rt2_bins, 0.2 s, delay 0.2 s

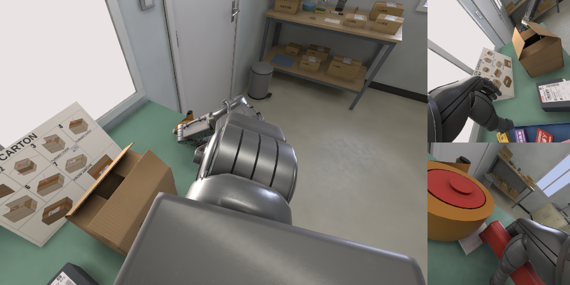R 279 -653 829, 0 -1 -100, -45 -89 1, 38, tips -1 -20 96, 16 29 92, 4 32 95, -9 23 85, -18 29 81. L 586 72 1137, 0 0 -100, -29 96 0, 50, tips 13 -8 105, 18 -71 105, 4 -71 105, -10 -71 103, -23 -73 92. Base. Head -75 49. Camera 75 -77 1576, 17 -63 -76, -97 -26 0

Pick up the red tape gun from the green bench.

0 128 128 132 106 139 128 182 128 128 128 128 128 128 128 128 128 128 128 128 128 128 128 128 128 128 128 128 128 95 128 128 128 128 128 128 128 128 128 128 128 128 128 128 128 128 128 128 128 128
